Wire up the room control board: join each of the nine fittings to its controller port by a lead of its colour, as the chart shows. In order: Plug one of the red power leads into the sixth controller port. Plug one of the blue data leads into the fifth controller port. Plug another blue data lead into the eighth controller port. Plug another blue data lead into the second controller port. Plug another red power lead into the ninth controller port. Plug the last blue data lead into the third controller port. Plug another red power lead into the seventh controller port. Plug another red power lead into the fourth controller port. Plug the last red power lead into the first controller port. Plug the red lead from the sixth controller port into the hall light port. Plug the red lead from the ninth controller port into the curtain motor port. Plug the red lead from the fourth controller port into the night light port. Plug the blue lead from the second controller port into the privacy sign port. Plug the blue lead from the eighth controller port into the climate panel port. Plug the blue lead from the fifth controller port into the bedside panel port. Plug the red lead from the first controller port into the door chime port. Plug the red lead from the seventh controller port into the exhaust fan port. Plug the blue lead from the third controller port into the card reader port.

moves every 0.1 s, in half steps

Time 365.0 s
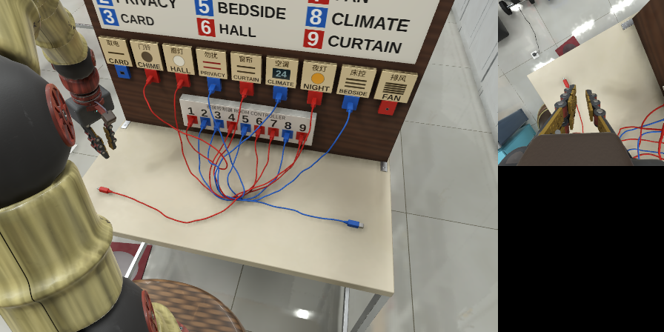C548 R397669417491599508562499579020e430523345

R477544454498464502500
R478548469500464502500
R479556481500468502500
R482560490500474500500
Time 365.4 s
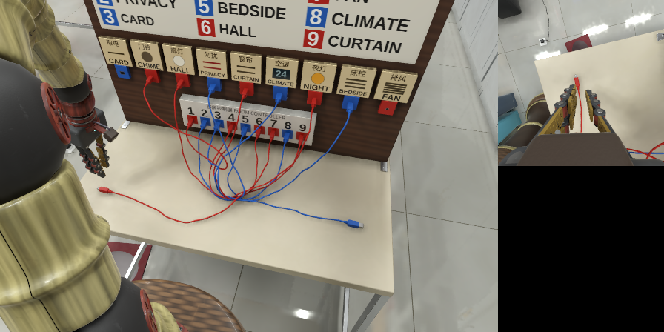C548 R392680410489599505540500592020e426529347

R487560495500480500500
R492552498502488502500
R498536498502494502500
R503520496
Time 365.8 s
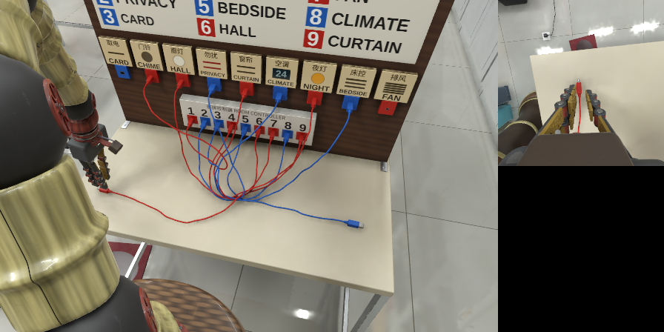C548 R390692410489599503530500596020e423537352

R503506496
hold
hold
R501502496
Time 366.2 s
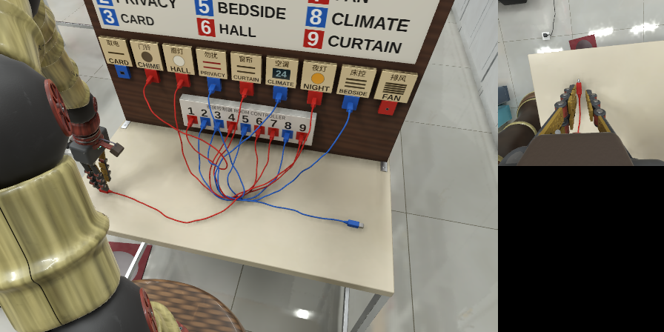C548 R390693410488599504530500596020e423538353

R501508494
R504514493
R504518493
R503520495
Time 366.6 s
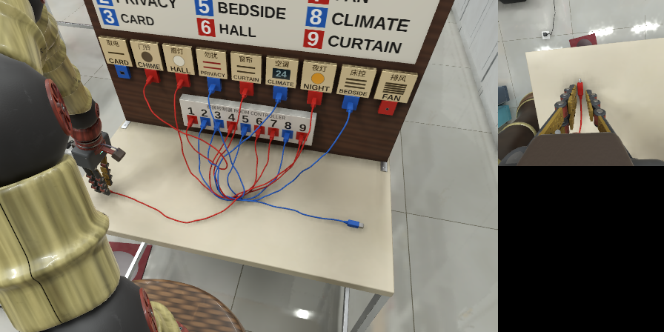C548 R390697409489599504530500596020e422540354

R501518496
R501512496
R503508496
hold
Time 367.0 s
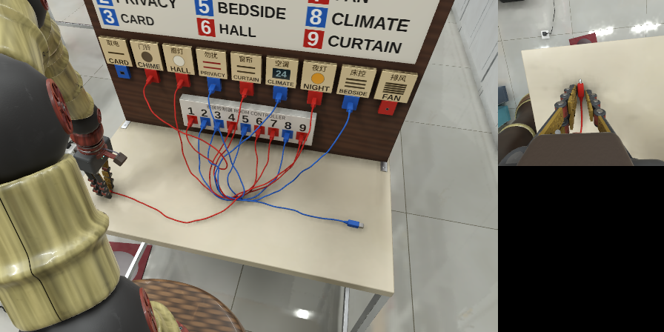C548 R390700409488599504530500596020e422543355

hold
R500498498500500500480
hold
hold
hold
